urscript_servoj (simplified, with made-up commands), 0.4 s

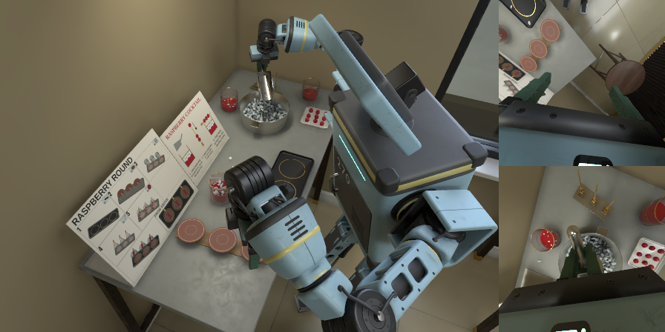R joints 101 118 -84 103 -105 92 75, 176 -729 1081, 0 -29 -96, -100 1 0, 15. L joints 114 35 -70 95 104 -115 65, 440 180 1248, 0 0 -100, 1 100 0, 110. Torso joints 501. Base. Camera 542 608 1970, -16 -66 -74, -98 22 1
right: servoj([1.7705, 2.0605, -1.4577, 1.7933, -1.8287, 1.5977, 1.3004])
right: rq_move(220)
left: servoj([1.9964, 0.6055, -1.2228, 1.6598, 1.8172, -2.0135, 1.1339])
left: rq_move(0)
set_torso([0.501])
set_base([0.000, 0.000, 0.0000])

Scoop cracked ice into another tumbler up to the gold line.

right: servoj([1.7948, 2.0854, -1.4728, 1.8047, -1.7473, 1.5488, 0.9987])
right: rq_move(255)
left: servoj([2.0023, 0.6055, -1.2199, 1.6611, 1.8194, -2.0164, 1.1366])
set_torso([0.500])
set_base([0.000, 0.000, 0.0002])
